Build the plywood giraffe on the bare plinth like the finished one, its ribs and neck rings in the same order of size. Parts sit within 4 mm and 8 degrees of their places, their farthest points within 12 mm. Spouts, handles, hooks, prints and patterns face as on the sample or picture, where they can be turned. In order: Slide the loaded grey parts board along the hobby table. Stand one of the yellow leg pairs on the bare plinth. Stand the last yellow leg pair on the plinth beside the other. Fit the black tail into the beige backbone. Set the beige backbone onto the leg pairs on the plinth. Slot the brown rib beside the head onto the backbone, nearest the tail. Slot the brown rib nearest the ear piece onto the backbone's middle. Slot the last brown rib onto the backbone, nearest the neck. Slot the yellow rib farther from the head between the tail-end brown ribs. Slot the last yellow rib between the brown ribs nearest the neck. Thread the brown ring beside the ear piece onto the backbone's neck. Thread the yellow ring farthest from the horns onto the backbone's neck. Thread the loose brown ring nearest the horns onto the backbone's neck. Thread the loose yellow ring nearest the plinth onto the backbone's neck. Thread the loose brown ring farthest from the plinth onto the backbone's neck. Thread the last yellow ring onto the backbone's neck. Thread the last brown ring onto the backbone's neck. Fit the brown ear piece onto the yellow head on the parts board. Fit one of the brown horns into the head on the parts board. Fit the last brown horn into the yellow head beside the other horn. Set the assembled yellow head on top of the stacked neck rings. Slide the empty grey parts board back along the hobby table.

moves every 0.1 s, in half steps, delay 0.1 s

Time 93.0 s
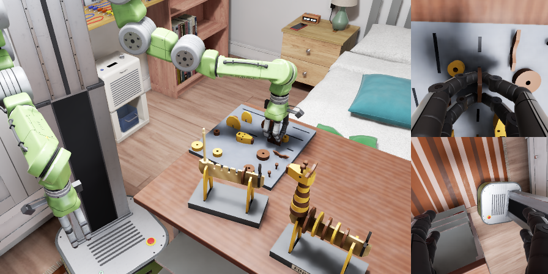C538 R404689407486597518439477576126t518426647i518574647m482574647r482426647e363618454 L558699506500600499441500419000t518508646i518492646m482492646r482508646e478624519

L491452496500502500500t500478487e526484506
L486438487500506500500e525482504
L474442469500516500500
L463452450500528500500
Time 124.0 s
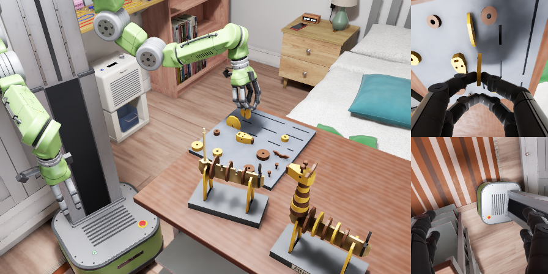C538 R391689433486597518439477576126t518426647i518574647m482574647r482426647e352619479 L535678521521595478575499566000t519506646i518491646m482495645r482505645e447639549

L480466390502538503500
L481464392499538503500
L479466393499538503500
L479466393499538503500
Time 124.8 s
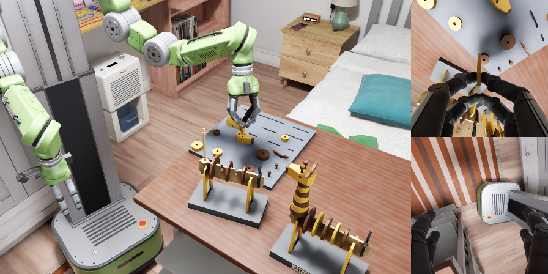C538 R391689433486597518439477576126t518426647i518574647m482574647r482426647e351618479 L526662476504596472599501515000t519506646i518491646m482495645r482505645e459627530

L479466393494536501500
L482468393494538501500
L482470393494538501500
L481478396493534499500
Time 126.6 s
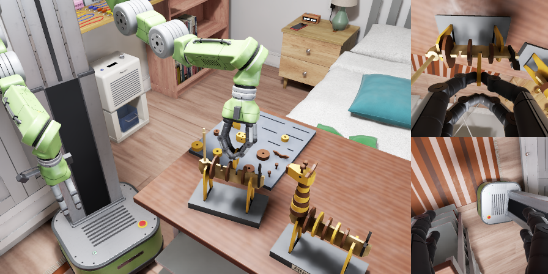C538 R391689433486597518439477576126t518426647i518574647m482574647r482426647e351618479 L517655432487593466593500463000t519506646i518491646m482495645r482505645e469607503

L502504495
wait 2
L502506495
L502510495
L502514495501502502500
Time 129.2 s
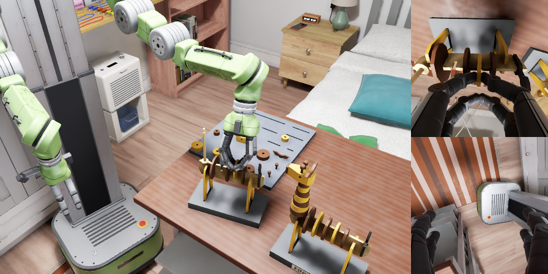C538 R391689433486597518439477576126t518426647i518574647m482574647r482426647e351618479 L517665432486593467592500462000t518506646i518491646m482495645r482505645e470608503

L500504496t500483491i500527484m500523486r500477486
Lt500494497i500510496m500508496r500491496
Lt500501500i500499500m500499500r500501500
Lt500501500i500499500m500499500r500501500
Lt500501500i500499500m500499500r500502500
Lt500502500i500498500m500499500r500502500
Lm500499500
hold
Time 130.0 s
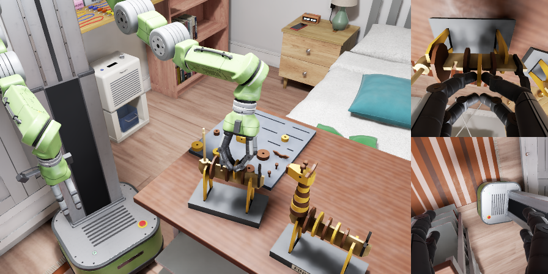C538 R391689433486597518439477576126t518426647i518574647m482574647r482426647e351618479 L517665432486593467592501462004t518509646i518489647m482492646r482508646e470608503

Li500498500
hold
L502502495i500497500
L502492495
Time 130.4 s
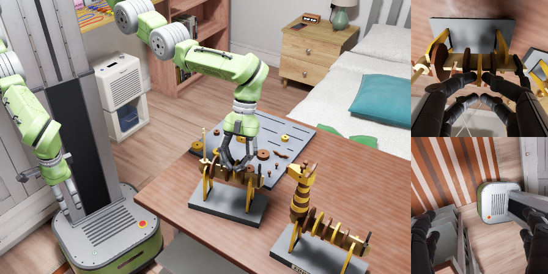C538 R391689433486597518439477576126t518426647i518574647m482574647r482426647e351618479 L517665432486593467592501462006t518510646i518488646m482492646r482509646e470608503

L500480496t500498500i500501500m500501501r500499501
L500480496t500496500i500504500m500503501r500497501
L500488496
Lt500495500i500504500m500504500r500496500
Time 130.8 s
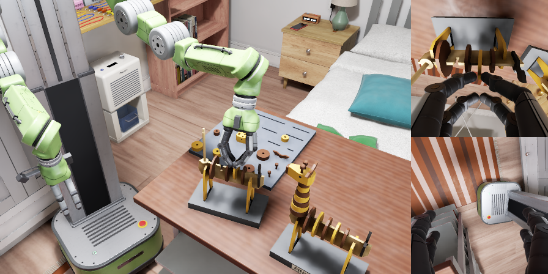C538 R391689433486597518439477576126t518426647i518574647m482574647r482426647e351618479 L517661432486593467592501462003t518508646i518489646m482493647r482508647e469608503

Li500504500
Li500504500
L502506495i500505500
L502512495t500497499i500503499m500506498r500494498
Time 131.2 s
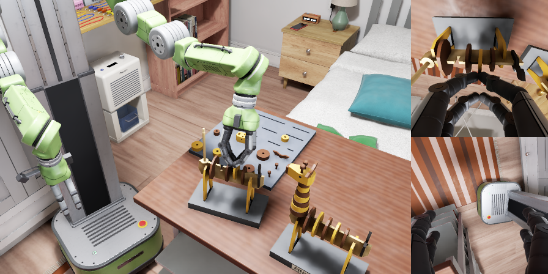C538 R391689433486597518439477576126t518426647i518574647m482574647r482426647e351618479 L517661432486593467592501462000t518505647i518492647m482493647r482507648e469607503

L501518497t500495498i500505498m500508497r500492497
L501528497t500493497i500508496m500511495r500489495
L502538495
L502534495
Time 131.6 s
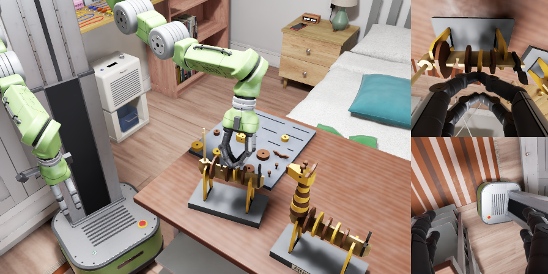C538 R390689433486597518439477576126t518426647i518574647m482574647r482426647e351618479 L517663432486593467592500462000t518504646i518492647m482494647r482506647e469608503

L500526496
L501522497
hold
L501512497
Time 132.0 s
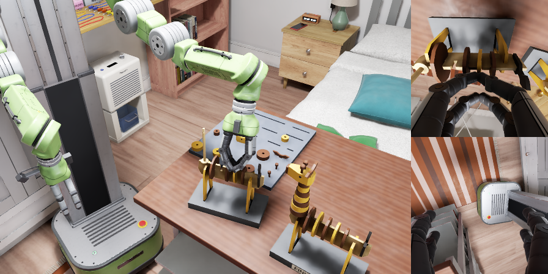C538 R390689433486597518439477576126t518426647i518574647m482574647r482426647e351618479 L517665432486593467592500462000t518503646i518492646m482494647r482506647e470608503

L502504495
L504496495t501499499i500505498m500505497r500494497
L504492500t500507500i500498499m500496499r500503499
L503492498t500512500i500493499m500490499r500510499
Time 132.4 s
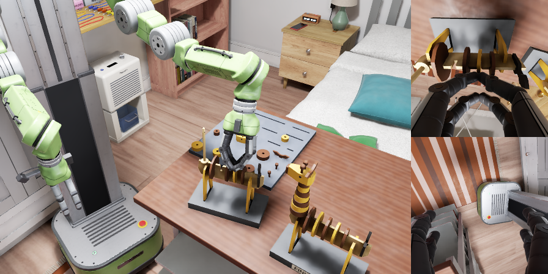C538 R391689433486597518439477576126t518426647i518574647m482574647r482426647e351619479 L517664432486594468592501462000t518504646i518492647m482494647r482506647e470608503

L501498497t500511500i500492500r500510500
hold
hold
L501492497
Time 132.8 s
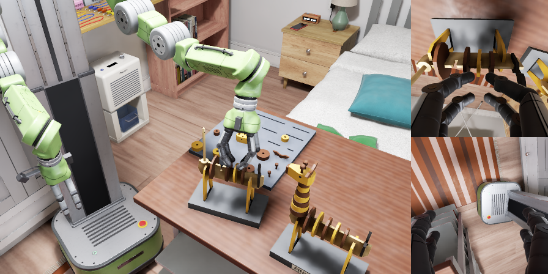C538 R391689433486597518439477576126t518426647i518574647m482574647r482426647e351618479 L517663433486593467592501462016t518516646i518484646m482485646r482516647e470608503

L501484502501498502500
L504486519504490503500e502520529
Re497492511 L505496541506482503500e499534539
L505512566510476506500e496544550
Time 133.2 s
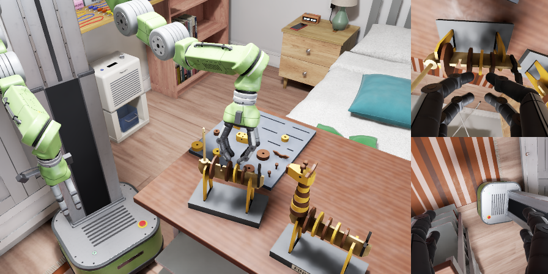C538 R391689433486597518439477576126t518426647i518574647m482574647r482426647e351619479 L517660435486594468594502465017t518516646i518484646m482484646r482516647e469609504

L504522580513470507500
L503530588516468507500
L506530588516466507500
L505532587515466506500
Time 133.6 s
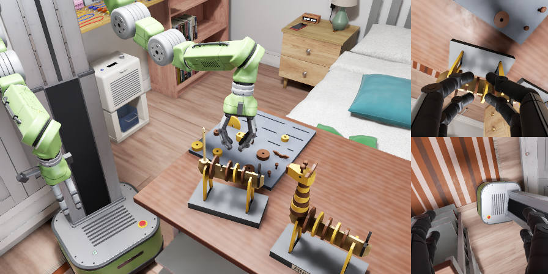C538 R391689433486597518439477576126t518426647i518574647m482574647r482426647e351618479 L518664454489596474599508488017t518516646i518484646m482484646r482516647e466618514

L505534587515466506500
L504534589515466506500
L504532589514464504500
L504532589513464502500
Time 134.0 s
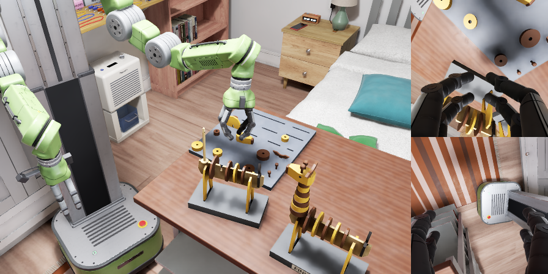C538 R391689433486597518439477576126t518426647i518574647m482574647r482426647e351618479 L519670474491598480598512515017t518516646i518484646m482484646r482516647e462624524

L503532588513466502500
L505532587513466502500
L505532587513464502500
L504532589513464502500
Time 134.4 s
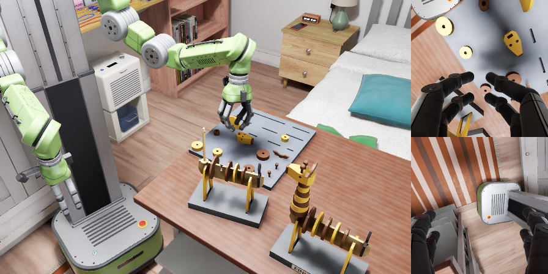C538 R391689433486597518439477576126t518426647i518574647m482574647r482426647e352618479 L520676494495599486591511541017t518516646i518484646m482484646r482516647e456630533

L504530589513466499500
L504530589513466499500
L504530585511466499500
L504530580511468499500
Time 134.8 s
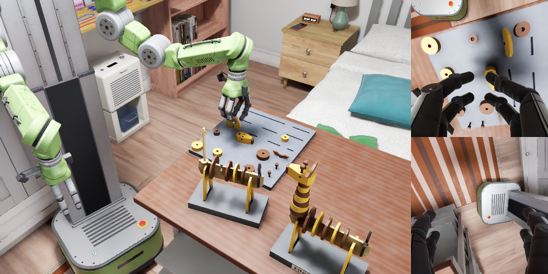C538 R391689433486597518439477576126t518426647i518574647m482574647r482426647e352618479 L522682514497600494577506564017t518516646i518484646m482484646r482516647e452633541

L502526572510470497500
L501524559508476498500
L501522543506482499500
L502520524504488500500
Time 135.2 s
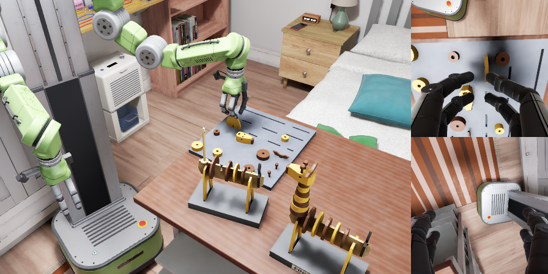C538 R391689433486597518439477576126t518426647i518574647m482574647r482426647e352618478 L522687529499600499562501578017t518516646i518484646m482484646r482516647e448636546

L500516512503494498500
L501510502502498499500
hold
hold
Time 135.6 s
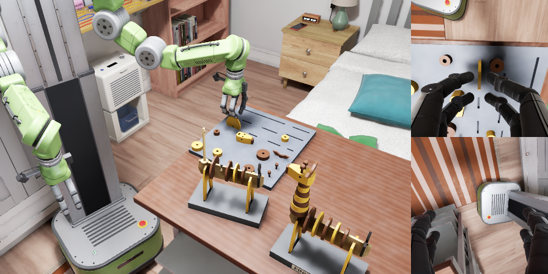C538 R391689433486597518439477576126t518426647i518574647m482574647r482426647e352618478 L523690532500600500559500581017t518516646i518484646m482484646r482516647e447637547

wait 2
L498500497
L496500497
L496500497
L498500497
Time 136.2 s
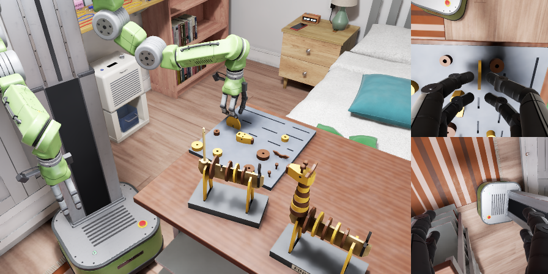C538 R391689433486597518439477576126t518426647i518574647m482574647r482426647e352618478 L522690532500600500559500581017t518516646i518484646m482484646r482516647e447637547

hold
hold
L501516497
L499532498
L498538497
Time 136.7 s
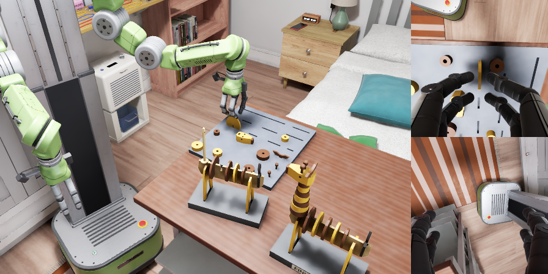C538 R391689433486597518439477576126t518426647i518574647m482574647r482426647e352618478 L522690532500600500559500581017t518516646i518484646m482484646r482516647e447638547

L500534496t500498501i500502501m500502501r500497500
L500524496t500496501i500504501m500504501r500495500
L499516498t500495500i500505500m500504500r500495500
Lt500494500i500506500m500506500r500494500
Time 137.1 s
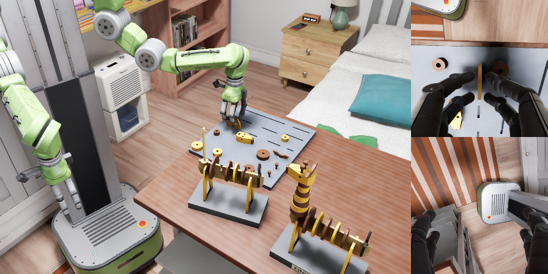C538 R391689433486597518439477576126t518426647i518574647m482574647r482426647e352618478 L522697532500600500559500581014t518515647i518485647m482486647r482514647e447640547

L498504497t500494500i500506500m500506500r500494500
Lt500495500i500506500m500505500r500494500
Lt500499499i500503499m500502499r500498499
Lt500490495i500515493m500515493r500485493
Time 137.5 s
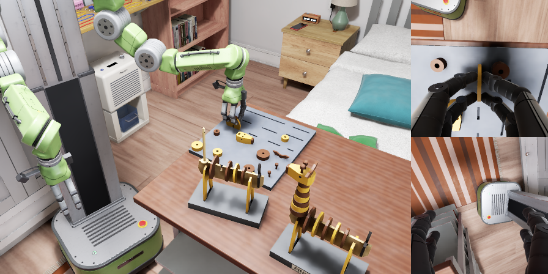C538 R391689433486597518439477576126t518426647i518574647m482574647r482426647e352618478 L522698532500600500559500581003t518509647i518490648m482490648r482509648e446640547

L500500496t500481490i500527484m500527484r500473484
L501488497t500475485i500534477m500534477r500466477
L500472496m500533478r500467478
L498450488500504500500t500477486i500533478
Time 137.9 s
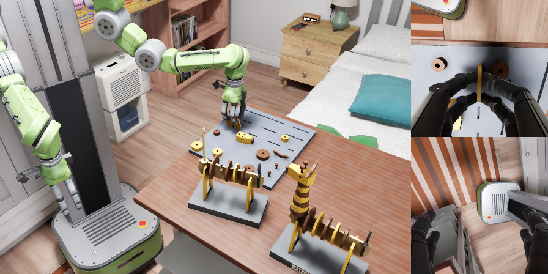C538 R391689433486597518439477576126t518426647i518574647m482574647r482426647e352618478 L522697532500600500559500581000t518507646i518492646m482492646r482507646e446640547

L496434477500508500500
L491436450500520500500
L488444424500532500500
L487450411501538502500
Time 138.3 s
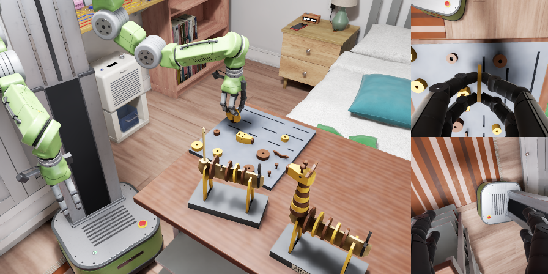C538 R391689433486597518439477576126t518426647i518574647m482574647r482426647e352618478 L521685527501600500565500576000t518507646i518492646m482492646r482507646e447636546

L490452407501538502500
L489454406500538500500
L488456408498538501500e523480471
L486456409498538501500e525480468
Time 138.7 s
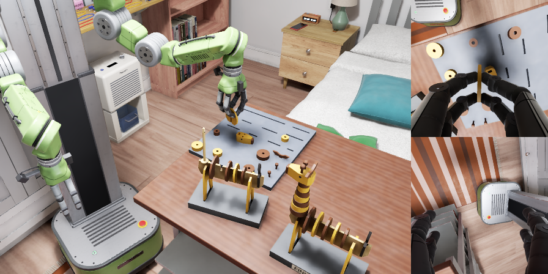C538 R391689433486597518439477576126t518426647i518574647m482574647r482426647e352618478 L519674508501600500584499555000t518507646i518492646m482492646r482507646e450630538

Re496500514 L486456409498538501500e523468467
L485456408500540500500
L487456407500540500500
L487456407500538500500
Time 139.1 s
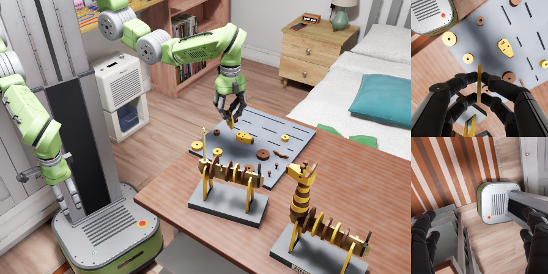C538 R391689433486597518439477576126t518426647i518574647m482574647r482426647e352618479 L516664490500600500596500529000t518507646i518492646m482492646r482507646e454623528

L487454407498538501500
L488456408498538501500
L488456408498538501500
L488458408500538500500
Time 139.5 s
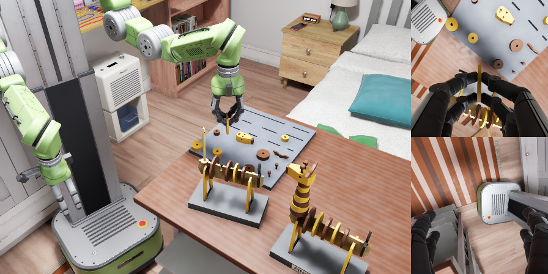C538 R391689433486597518439477576126t518426647i518574647m482574647r482426647e351618479 L513655473500600500600500504000t518507646i518492646m482492646r482507646e458615517

L487460411499538498500
L489468419497534499500
L491478430497528499500
L494502448499520498500
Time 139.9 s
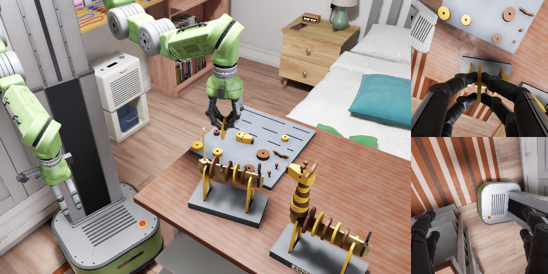C538 R391689433486597518439477576126t518426647i518574647m482574647r482426647e351618479 L510645452500600499596500473000t518507646i518492646m482492646r482507646e461605504

L497524465500514500500
L500542479
L500552488
L499544482497500499500
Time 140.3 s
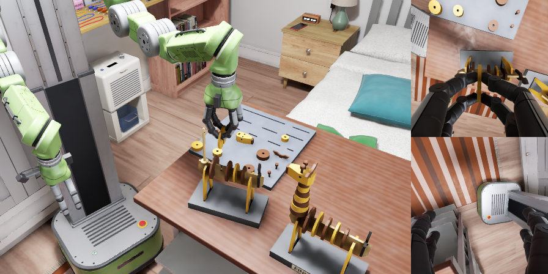C538 R391689433486597518439477576126t518426647i518574647m482574647r482426647e351618479 L509646445500600500593500463000t518507646i518492646m482492646r482507646e461605500

L496530472
L496522472
L495524480
L498522485
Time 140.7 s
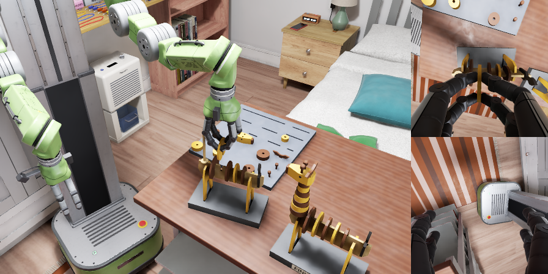C538 R391689433486597518439477576126t518426647i518574647m482574647r482426647e351618479 L508655442500600499593500462000t518507646i518492646m482492646r482507646e461607498

L500518488
hold
L502506495
hold
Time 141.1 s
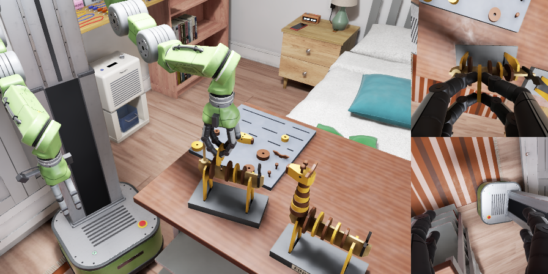C538 R391689433486597518439477576126t518426647i518574647m482574647r482426647e351618479 L508657440500600499593500462000t518507646i518492646m482492646r482507646e460608498

hold
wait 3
L503506494
hold
hold
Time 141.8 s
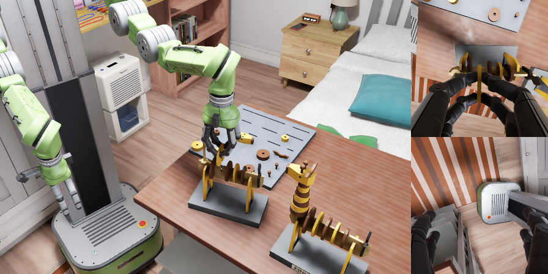C538 R391689433486597518439477576126t518426647i518574647m482574647r482426647e351618479 L508658440500600498593500462000t518507646i518492646m482492646r482507646e460608498

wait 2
L502508495
L502514495503500501500
L503516494
L503516494501502502500
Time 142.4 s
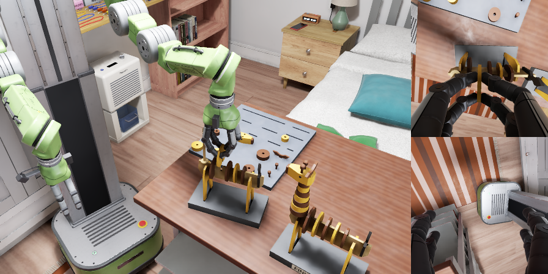C538 R391689433486597518439477576126t518426647i518574647m482574647r482426647e351618479 L508659440500600499593500462000t518507646i518492646m482492646r482507646e461608497

L502516495
L502516495
L502514495
L502512495
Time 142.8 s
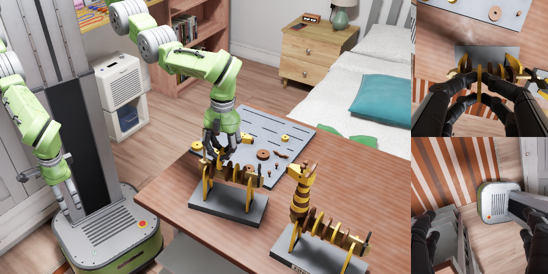C538 R391689433486597518439477576126t518426647i518574647m482574647r482426647e351618479 L508661440499600499592501462000t518507646i518492646m482492646r482507646e461608497

L502510495
L502512495
L502516495
L502518495
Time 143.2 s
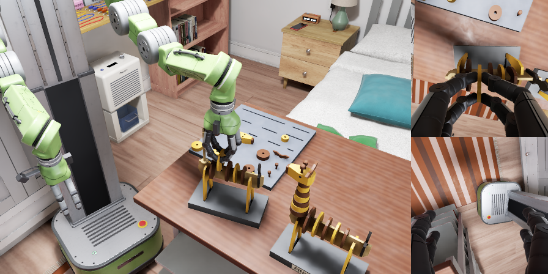C538 R391689433486597518439477576126t518426647i518574647m482574647r482426647e351618479 L508663440499600499592501462000t518507646i518492646m482492646r482507646e461609497

L503518496
L503518496
L502518495
L502518495
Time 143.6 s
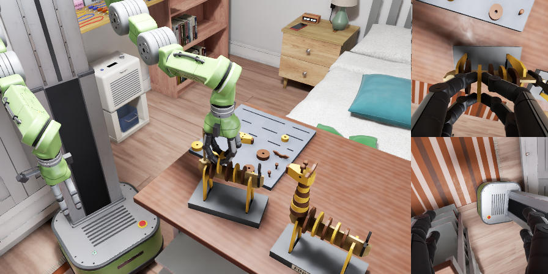C538 R391689433486597518439477576126t518426647i518574647m482574647r482426647e351618479 L508665440499600499592501462000t518507646i518492646m482492646r482507646e461610498

L502518495
hold
hold
hold
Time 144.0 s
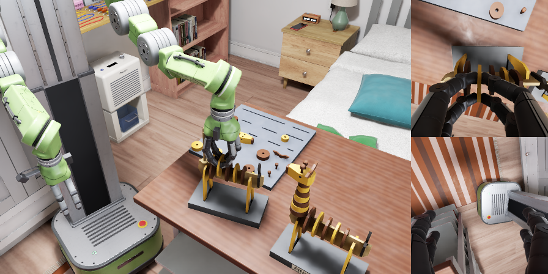C538 R391689433486597518439477576126t518426647i518574647m482574647r482426647e351618479 L508668440499600499592501462000t518507646i518492646m482492646r482507646e461610498

hold
Lt500483491i500527485m500525486r500475486
L502504495t500494497i500510496m500509496r500491496
Lt500501500i500499500m500499500r500501500
Lt500501500i500499500m500499500r500501500
Lt500501500i500498500m500499500r500501500
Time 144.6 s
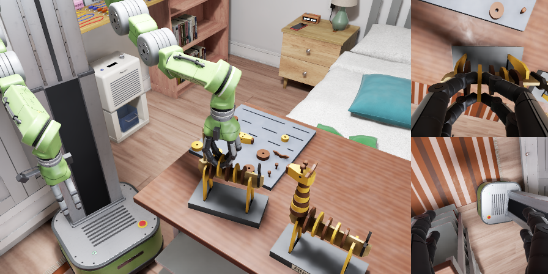C538 R391689433486597518439477576126t518426647i518574647m482574647r482426647e351618479 L508667440499600499592501462002t518509646i518491647m482491646r482509646e461610498

Lt500502500i500498500m500498500r500501500
hold
Lt500501499r500501499
Li500498500m500498500
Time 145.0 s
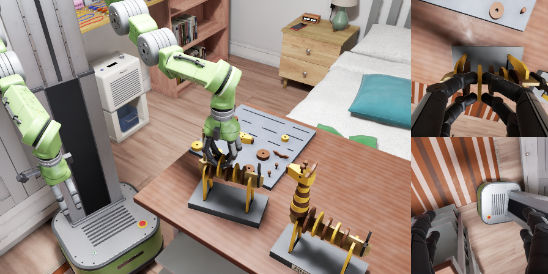C538 R391689433486597518439477576126t518426647i518574647m482574647r482426647e351618479 L508667440499600499592501462006t518511646i518489647m482489646r482510646e461610498

hold
L502502495
L502490495
L502480495t500500501i500502500m500501501r500499501
L502480495t500497501i500505500m500503501r500497501
